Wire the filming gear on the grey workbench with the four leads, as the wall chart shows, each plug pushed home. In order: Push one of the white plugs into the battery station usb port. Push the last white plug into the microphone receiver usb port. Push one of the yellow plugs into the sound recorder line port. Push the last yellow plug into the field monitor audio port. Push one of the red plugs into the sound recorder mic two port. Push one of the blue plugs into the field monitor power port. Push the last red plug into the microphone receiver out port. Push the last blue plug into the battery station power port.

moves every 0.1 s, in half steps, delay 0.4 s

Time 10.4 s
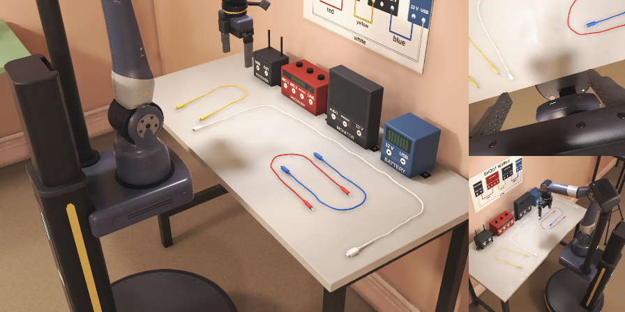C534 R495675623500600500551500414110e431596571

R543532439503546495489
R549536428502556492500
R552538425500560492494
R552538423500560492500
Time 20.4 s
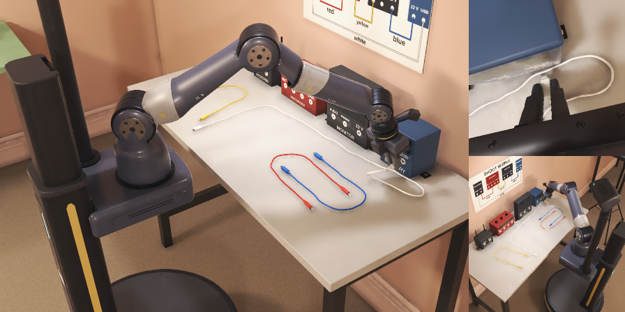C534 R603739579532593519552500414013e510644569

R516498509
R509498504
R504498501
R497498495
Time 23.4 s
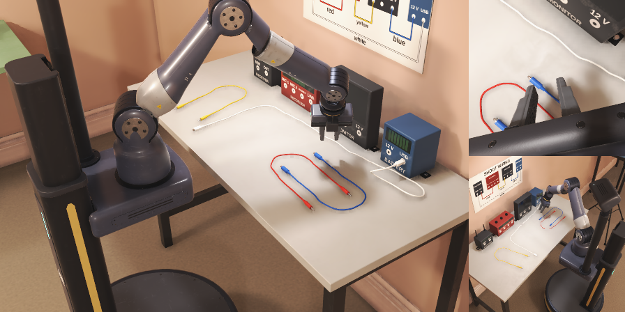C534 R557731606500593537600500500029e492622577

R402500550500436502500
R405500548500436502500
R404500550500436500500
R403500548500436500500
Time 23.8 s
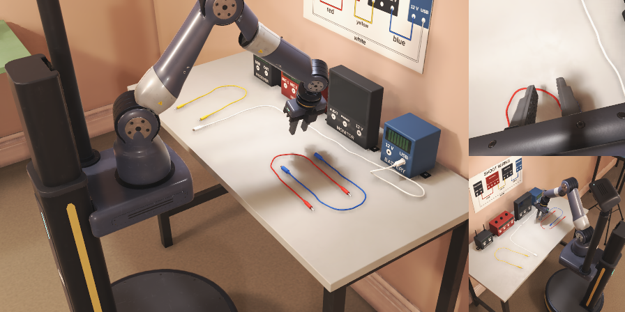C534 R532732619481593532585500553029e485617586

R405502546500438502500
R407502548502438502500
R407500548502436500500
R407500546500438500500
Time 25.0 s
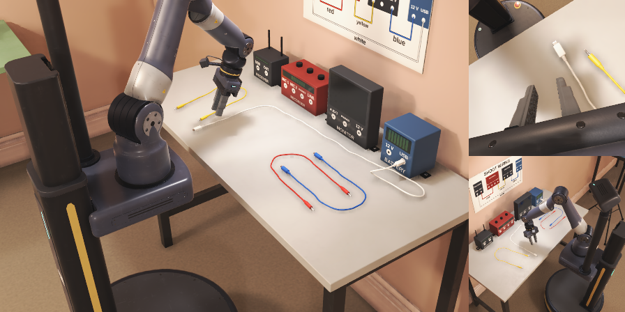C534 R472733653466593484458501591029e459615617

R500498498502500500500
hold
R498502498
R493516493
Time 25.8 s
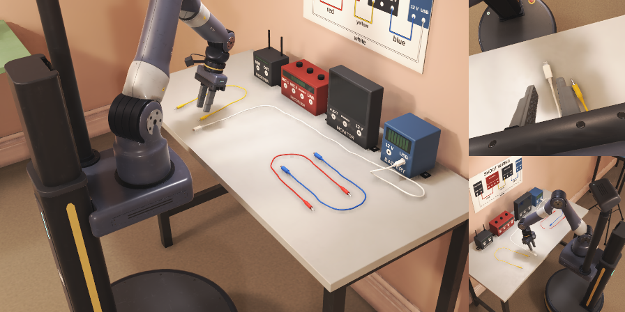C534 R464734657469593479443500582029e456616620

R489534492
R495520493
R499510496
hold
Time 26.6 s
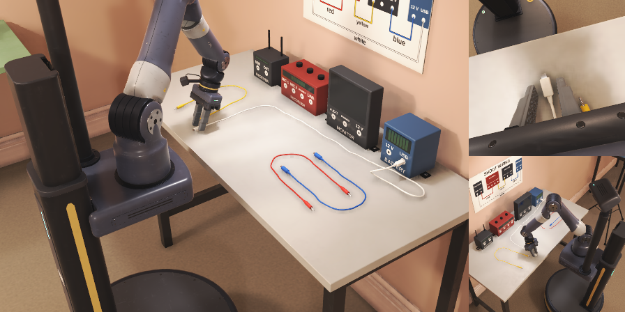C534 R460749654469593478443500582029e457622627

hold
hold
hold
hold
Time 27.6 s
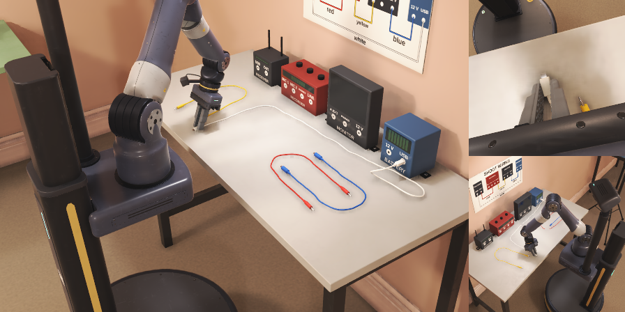C534 R460748654469593479443500583013e458622627

R520488553500558500500
R522500553500560500500
R523500556502562500500
R523498556502560500500
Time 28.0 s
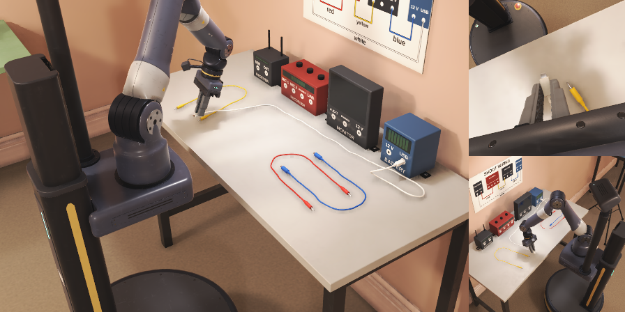C534 R462737661465593488467500594013e457617620

R524498554500560500500
R524498554500560498500
R526498554502562498500
R526498554502562500500
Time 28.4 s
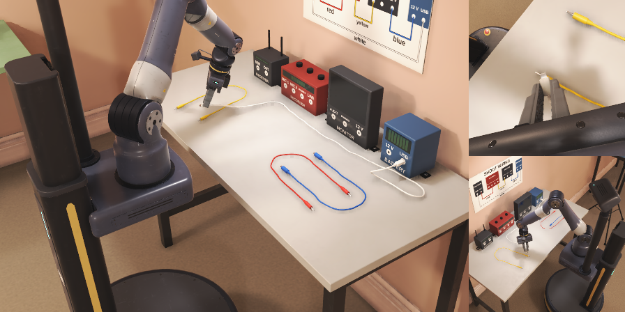C534 R467737673463593505513500599013e460619622

R526498554500560500500
R528498555500560500500
R528498553502562500500
R528496553502562498500
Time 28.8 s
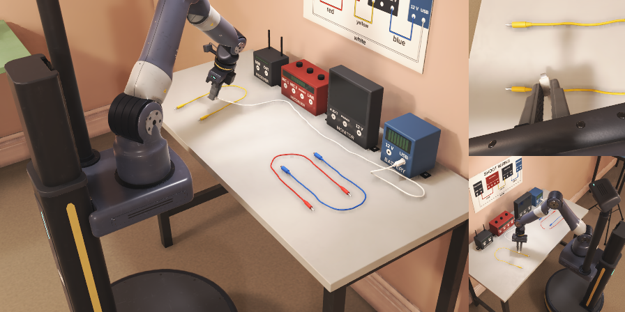C534 R473737686469593521556500583013e461620623

R527498550500560498500
R529498551500560500500
R529498551500562500500
R531496549502562500500
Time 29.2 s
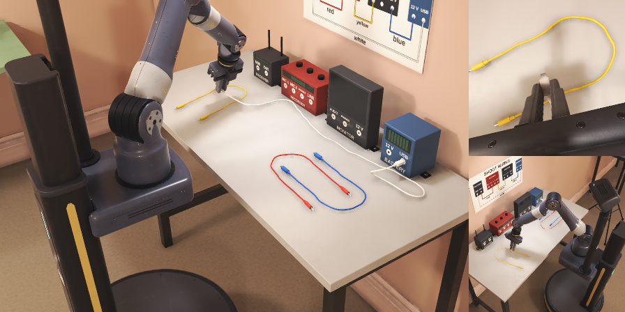C534 R480737698482593533587500549013e460622626

R529498549502562498500
R529498549500562498500
R529498549500562500500
R529496547502562500500
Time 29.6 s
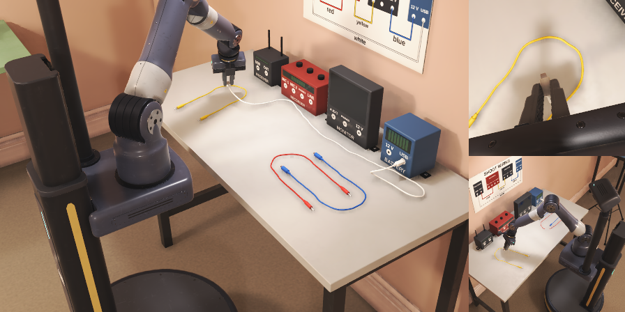C534 R486737709498593537600500504013e459626630

R528496544502562500500
R528498544500562500500
R530498545500562500500
R530500545502556498500
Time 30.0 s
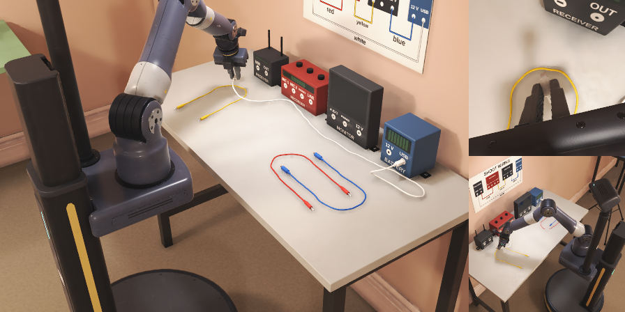C534 R493737720515593534591500459013e457632637

R532502543502550498500
R532506533500532500500
R530508522500514500500
R518504510
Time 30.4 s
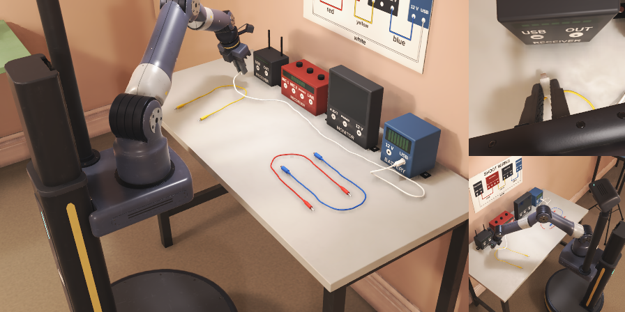C534 R499737731529593524564500423013e456644645

hold
hold
hold
hold
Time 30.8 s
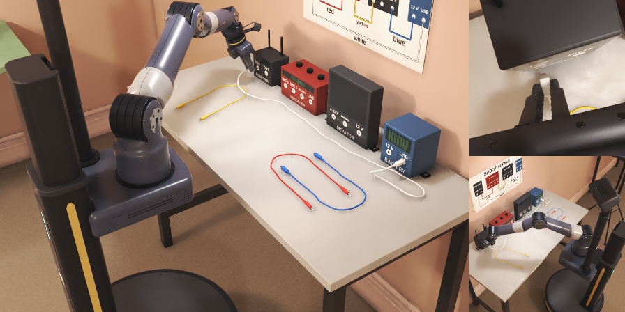C534 R505739736532593519552500414013e458655650

R500498498
R504500501
R509502506
R513500509
R514500509
R517500507
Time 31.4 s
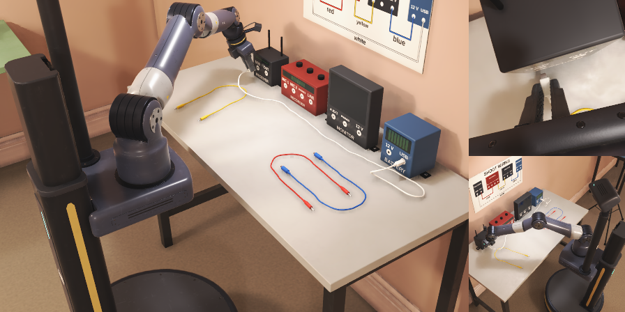C534 R506738736532593519552500414013e459656650

R521500508
R519500508502498498500
R515500507
R509500504
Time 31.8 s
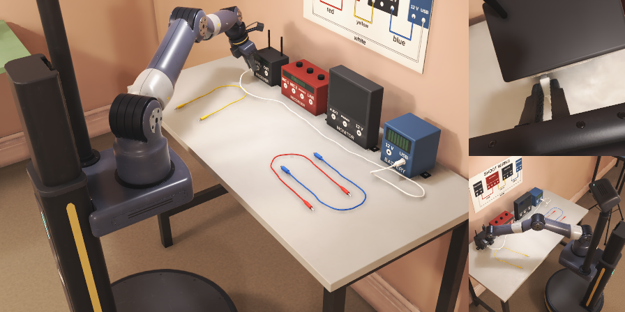C534 R508739738532593519552500414013e460661651

R504500499
R500500498
R501500496
hold
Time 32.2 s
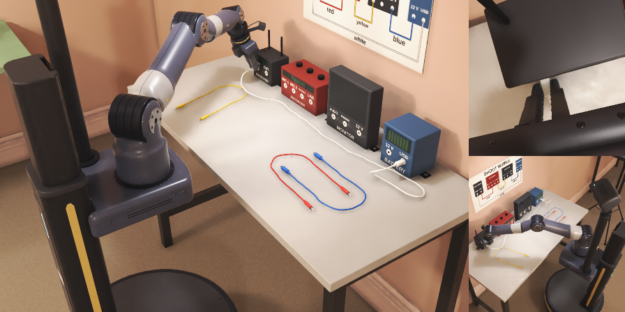C534 R508739739531593518552500415012e460662652

hold
R501498496500500500515
R501498496500500500513
R500498498
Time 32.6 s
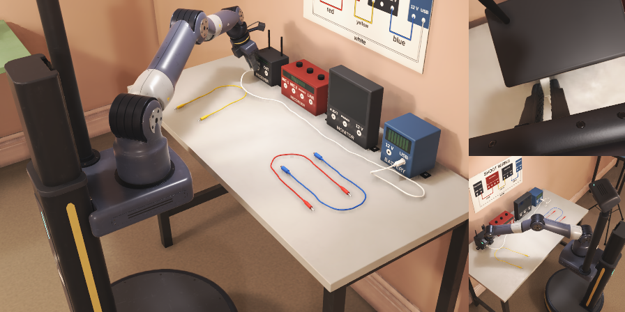C534 R508739739532593520553500415012e460660651

hold
hold
hold
hold
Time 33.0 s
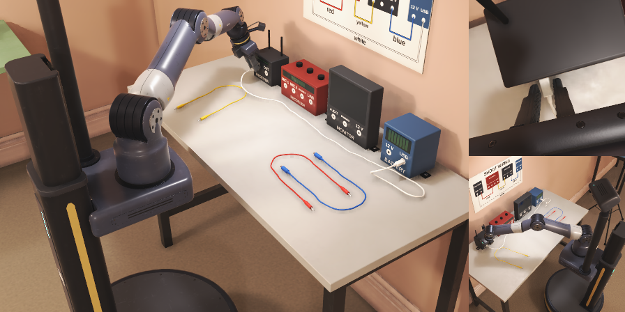C534 R509739738532593520553500415025e460660651

hold
R499498496
hold
R501496496
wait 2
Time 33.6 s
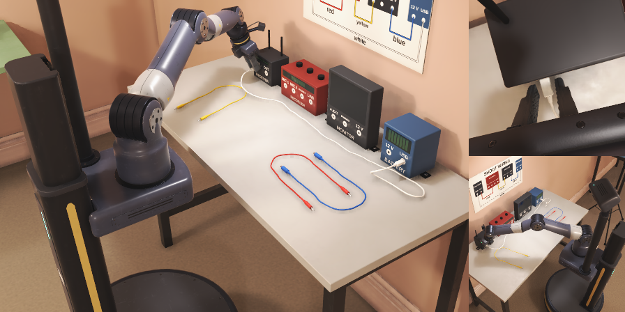C534 R508739738532593520553500415025e460660651

R487480491500498500503
R477460483500492500504
R466458477500474500500
R460472476500454500500
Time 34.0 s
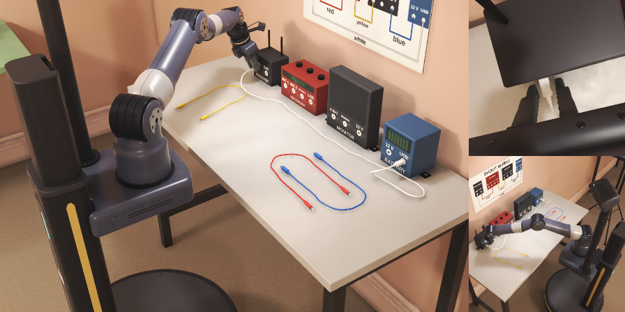C534 R509739738532593520553500415025e460659651

R456484475500442500500
R458494475500438500500
R460500476500438500500
R460500476500436500500
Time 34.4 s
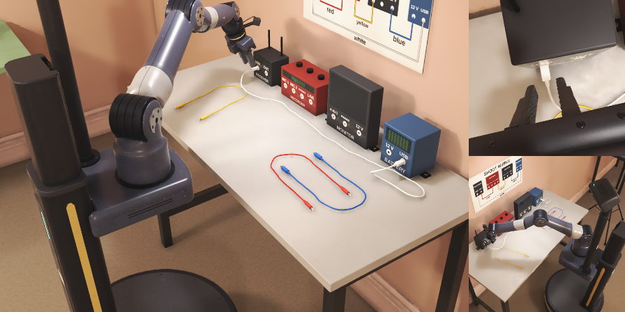C534 R502732735528593525568500427029e457646646

R460498476500436500500
R458498473500438502500
R459500471500436502500
R459500471500436500500
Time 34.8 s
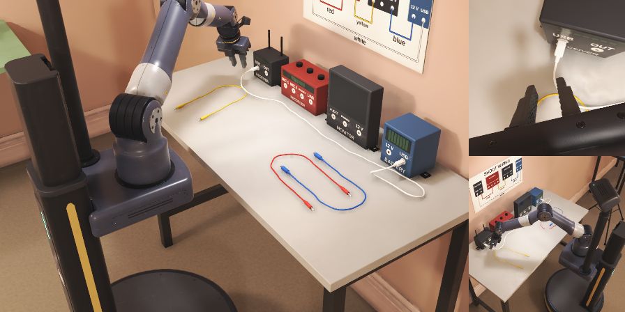C534 R493732730513593535594500466029e457636640

R459500471500436500500
R459500471500436500500
R459500471500436500500
R459500471500436500500
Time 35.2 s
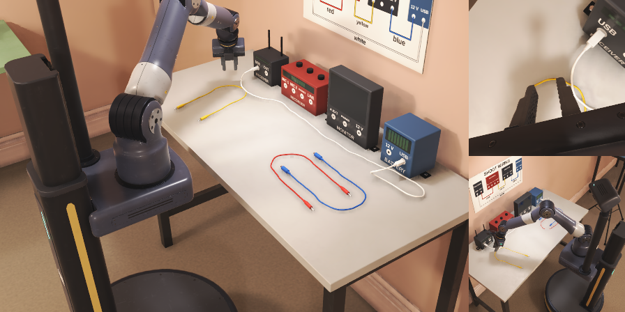C534 R484732725495593537599500513029e458632636

R459500469500436500500
R462500468500436500500
R462500468500436500500
R462500468500436500500
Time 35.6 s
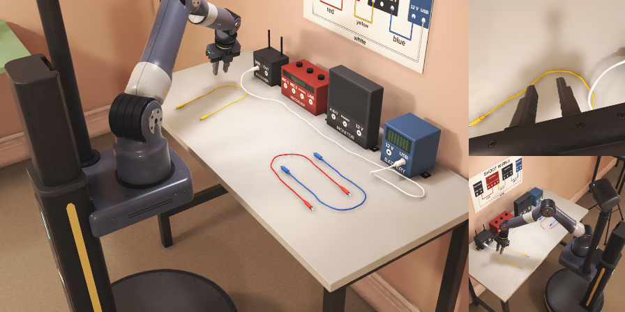C534 R476732720481593532585500552029e458631635

R462500468500436500500
R464500468500436500500
R466500467498438500500
R464500466498436500500
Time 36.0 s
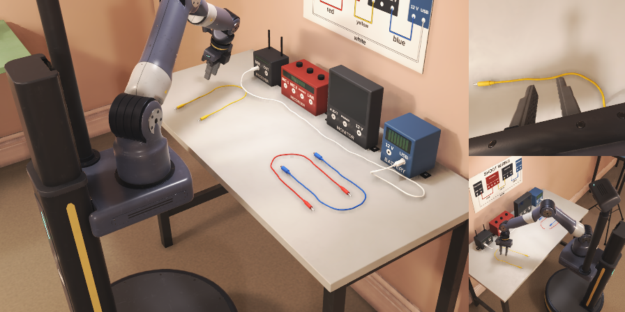C534 R466732712467593518546499589029e457632636

R466500467500436500500
R466500467500438500500
R468500467500438500500
R468500467500438500500
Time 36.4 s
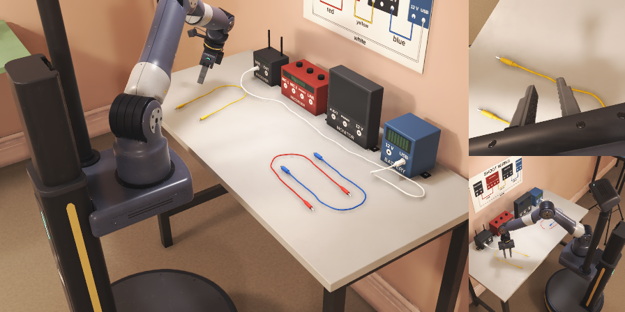C534 R458733706463593500499500600029e454633638

R471500472500442500500
R475500474500448500500
R480500480500460500500
R487498485498474500500
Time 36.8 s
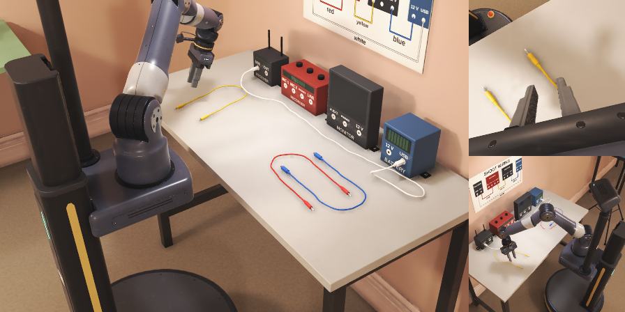C534 R451733699467593483453500588029e450633640

R494498491498488500500
R499498496500496500500
R500498498
hold
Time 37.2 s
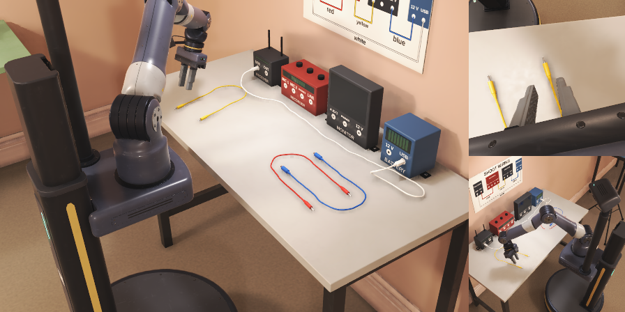C534 R447733695474593473428500569029e445633641

hold
hold
R500500498
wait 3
R493516493
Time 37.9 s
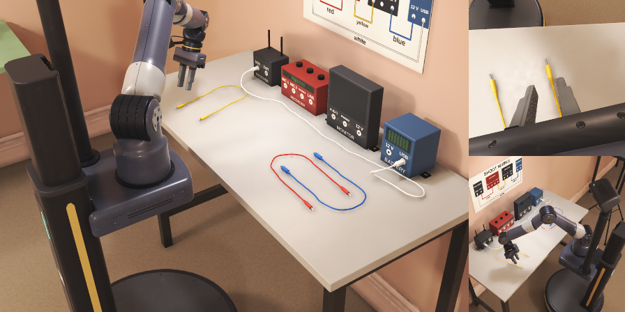C534 R446733695475593473427500568029e445633641

R486536487500502500500
R481550482500504502500
R481552482
R487544485502502500500
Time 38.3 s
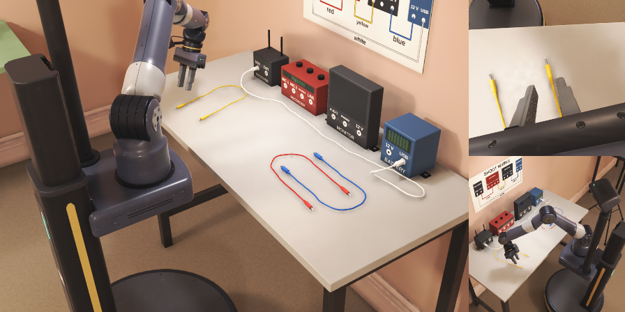C534 R446734695475593473427500568029e445633641

R492534490
R495520495
R498510498
R500502498
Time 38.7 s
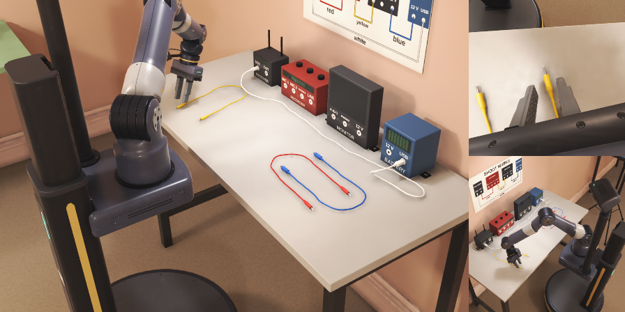C534 R442746691473593473428500570029e444636644

hold
R500498498500500500470
hold
hold
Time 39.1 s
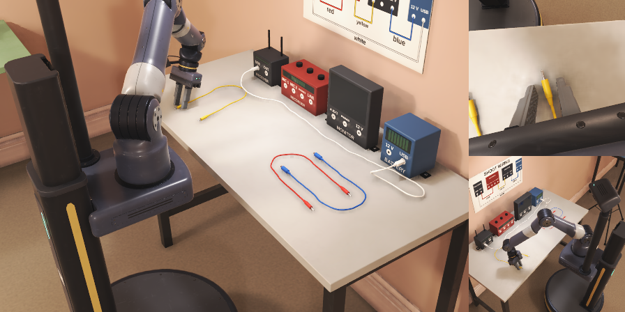C534 R442749691473593474428499570029e444637645

hold
hold
hold
hold
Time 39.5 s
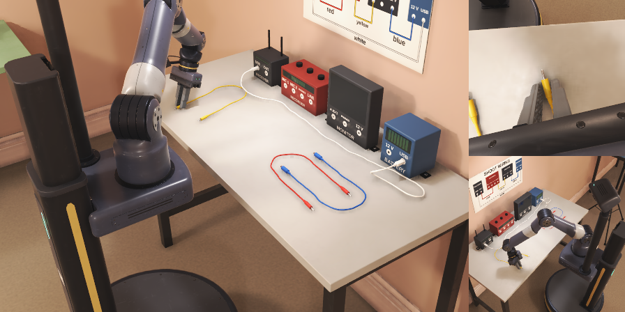C534 R442749691473593473428500570009e444637645

hold
R498476498
R501452496500502500500
R509428496500510498500
R520420492500522500500
R537442489500540500500
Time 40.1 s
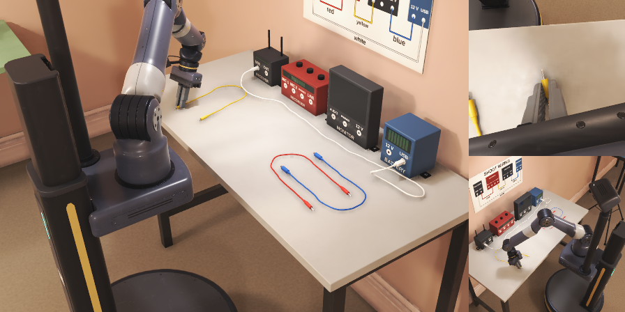C534 R442749691473593473428500570008e444637645

R550476486500554500500
R556494487500560502500
R558498485500562500500
R560498486500562500500
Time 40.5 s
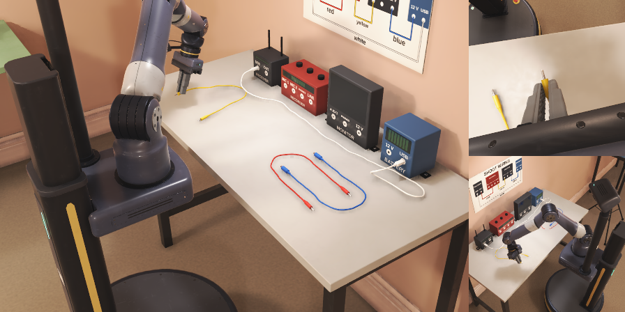C534 R446733690470593479442500581008e446627636

R560498486500562500500
R560498486500562500500
R560498486500562498500
R562500484500564498500
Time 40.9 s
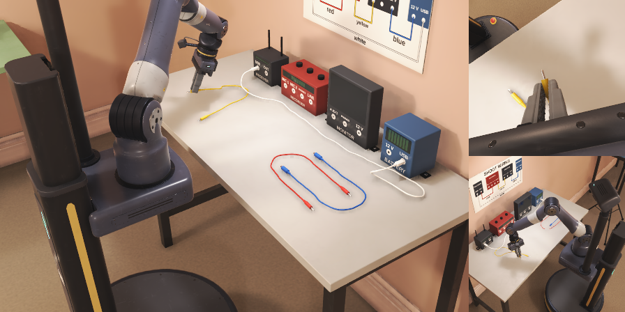C534 R459732687463593494485500599008e455624630

R562498484500562500500
R562498486500562500500
R564498486500562498500
R564498484500560498500
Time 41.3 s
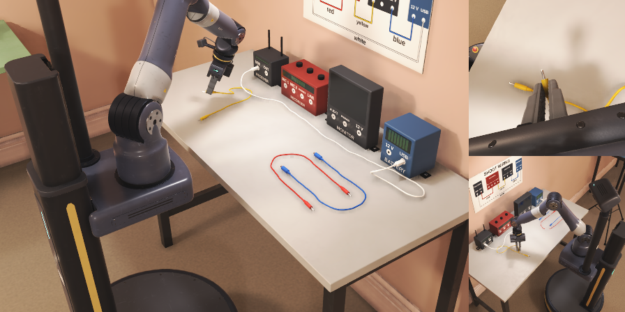C534 R472732684465593512533500595008e461620623

R565500482500562500500
R565498482500562500500
R565498482500562500500
R567498483500562500500
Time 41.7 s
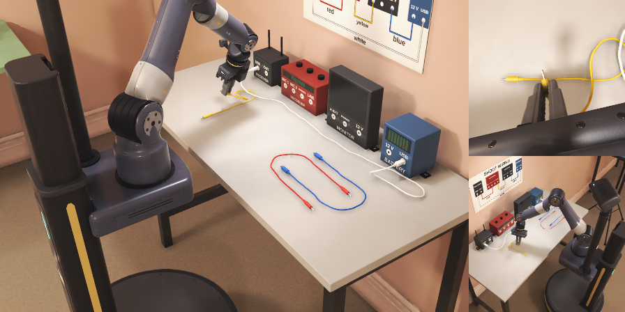C534 R487732681474593527572500569008e465618617

R567500481500562498500
R565500481500562498500
R565498481500562500500
R568498479500564500500
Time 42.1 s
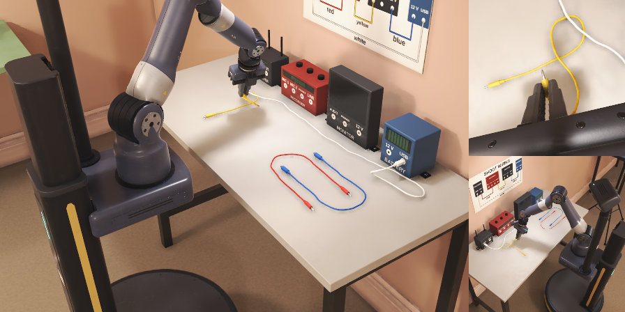C534 R501732677489593536596501528008e468617613

R566498479500562500500
R566498479500562500500
R568498477500564498500
R566500477498564498500
